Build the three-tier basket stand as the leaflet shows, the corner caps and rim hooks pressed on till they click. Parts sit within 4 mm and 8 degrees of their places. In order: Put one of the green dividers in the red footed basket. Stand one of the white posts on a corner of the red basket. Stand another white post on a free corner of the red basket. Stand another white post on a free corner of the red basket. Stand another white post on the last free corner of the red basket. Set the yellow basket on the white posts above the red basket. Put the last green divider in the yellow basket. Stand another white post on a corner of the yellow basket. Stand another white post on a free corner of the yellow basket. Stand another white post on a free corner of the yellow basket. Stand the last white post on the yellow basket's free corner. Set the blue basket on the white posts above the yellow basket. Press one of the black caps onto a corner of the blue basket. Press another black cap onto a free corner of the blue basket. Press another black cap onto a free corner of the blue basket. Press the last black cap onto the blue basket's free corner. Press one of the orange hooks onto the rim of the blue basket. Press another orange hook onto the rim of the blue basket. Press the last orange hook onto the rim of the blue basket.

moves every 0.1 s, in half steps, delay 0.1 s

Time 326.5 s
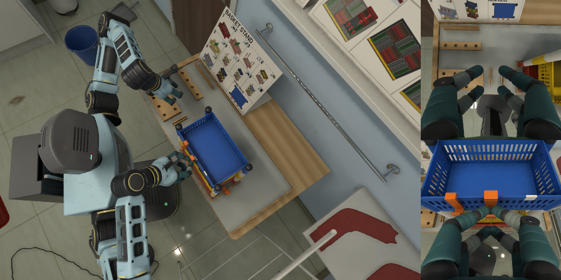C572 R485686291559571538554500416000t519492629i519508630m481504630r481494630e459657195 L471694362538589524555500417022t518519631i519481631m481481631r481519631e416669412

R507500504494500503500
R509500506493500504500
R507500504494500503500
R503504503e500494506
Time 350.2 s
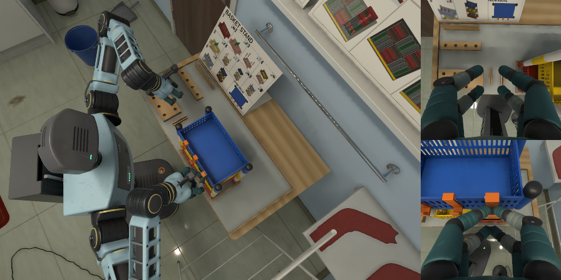C572 R493686278554577535555500416001t519494630i519511630m481504630r481494630e461667186 L471694362538589524555500417022t518519631i519481631m481481631r481519631e416669413

R503498506494500509500
R503498508494498509500
R503498506494498509500
R503498506493498507500
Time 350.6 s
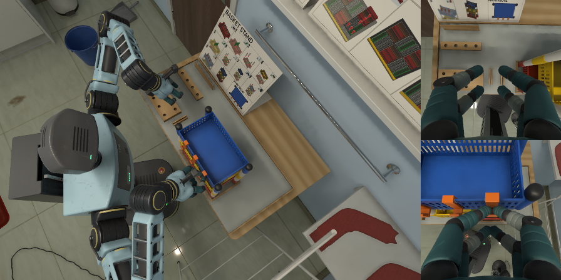C572 R494686279550580533555500416001t519494630i519511630m481504630r481494630e462666189 L471694362538589524555500417022t518519631i519481631m481481631r481519631e416669413

R500502503496500504500
R499508501
R497512500
R499512499
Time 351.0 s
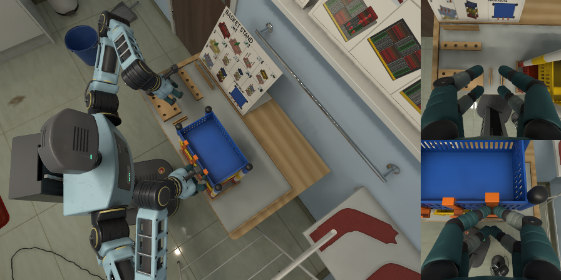C572 R494686280547583531556500417001t519494630i519511630m481504630r481494630e464665191 L471694362538589524555500417022t518519631i519481631m481481631r481519631e416669413

R499512499
R499512499
R499514499e496500499
R497512500
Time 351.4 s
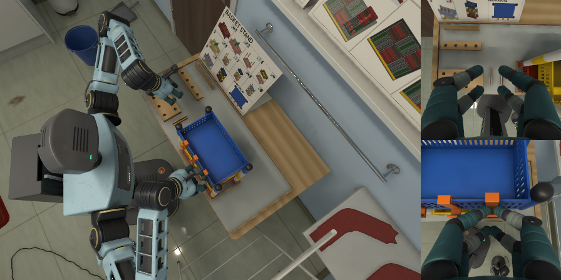C572 R495688280547583531555500417001t519494630i519511630m481504630r481494630e464666190 L471694362538589524555500417022t518519631i519481631m481481631r481519631e416669413

R497512500
R497512500
hold
R499500499t499512494i501479489m500480488r500519489
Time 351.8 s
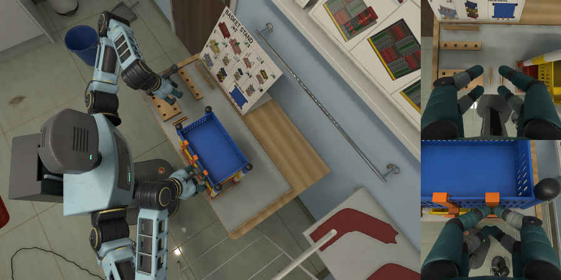C572 R494690280547583531555500417001t519494630i519511630m481504630r481494630e463666190 L471694362538589524555500417022t518519631i519481631m481481631r481519631e416669413

Rt499513493i501477487m500478486r500522487
Ri501477487
Ri501477487
Ri501477487
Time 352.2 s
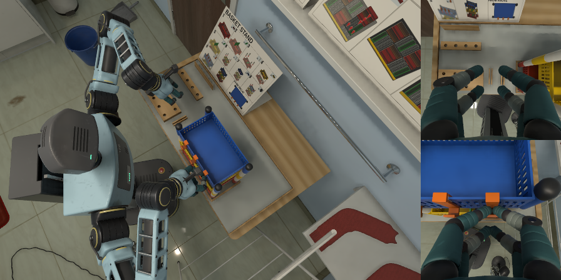C572 R494690280547583531555500417000t519494630i519510630m481504630r481494630e463666190 L471694362538589524555500417022t518519631i519481631m481481631r481519631e416669413

hold
Rt500511495i501480490m500481489r500519490
Rt500505498i500491496m500492496r500508496
Rt500499500i500501500m500501500r500499500
Rt500497500i500503500m500503500r500497500
Rt500495500i500505500m500504500r500496500
Rt500489500i500511500m500511500r500490500
Rt500487501i500513501m500511500
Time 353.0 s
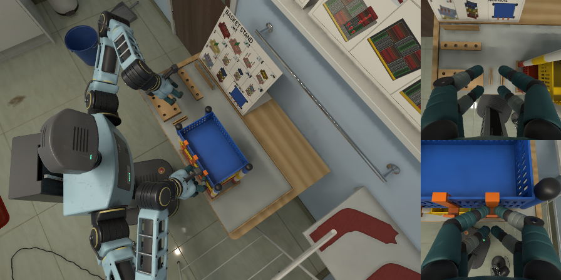C572 R494691280547583531555500417006t519491630i519513630m481508630r481490630e463666190 L471694362538589524555500417022t518519631i519481631m481481631r481519631e416669413

Rt500488501i500512501m500509501
R497498500t500496501i500502501
R493490496t500501500i500496500m500503500r500498500
R487478493i500495500
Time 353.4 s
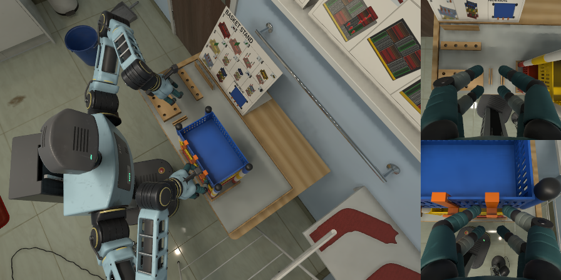C572 R494691280547583531555500417029t519479631i519524631m481518631r481482631e463666190 L471694362538589524555500417022t518519631i519481631m481481631r481519631e416669412

R477462486t500502500m500501500
R469448481t500496500i500503500m500505500r500494500
R459438474t500486500i500513500m500514500r500485500
R454432470
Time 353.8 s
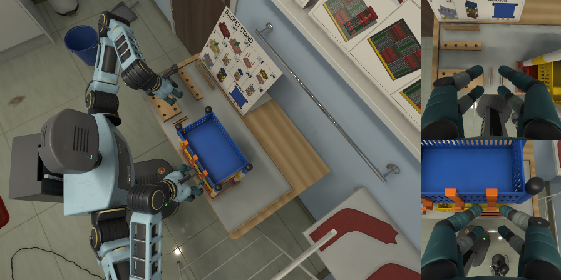C572 R490683277547583531555500417026t519479631i519521631m481521631r481479631e461665189 L471694362538589524555500417022t518519631i519481631m481481631r481519631e416669413

R457442472t500491500m500510500r500490500
R463456478
R476474485i500502500
hold
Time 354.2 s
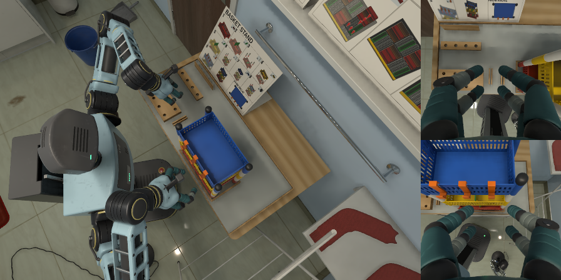C572 R483674273547583531556500417048t519467631i519532631m481532631r481467631e458663188 L471694362538589524555500417022t518519631i519481631m481481631r481519631e416669413

hold
hold
R497500500
hold
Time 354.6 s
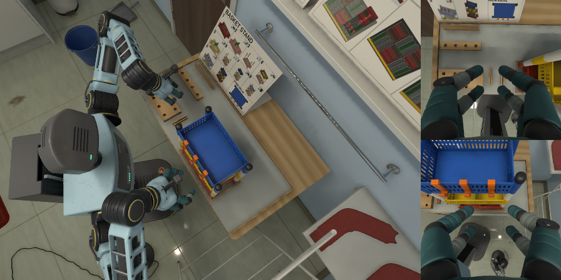C572 R483673272547583531555500417049t519467631i519533631m481533631r481467631e458663188 L471694362538589524555500417022t518519631i519481631m481481631r481519631e416669413

hold
hold
hold
hold
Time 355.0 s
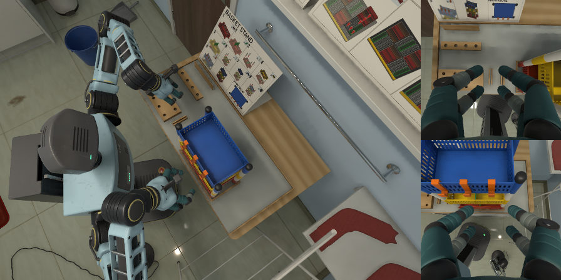C572 R483673272547583531555500417049t519467631i519533631m481533631r481467631e458663188 L471694362538589524555500417022t518519631i519481631m481481631r481519631e416669412

done
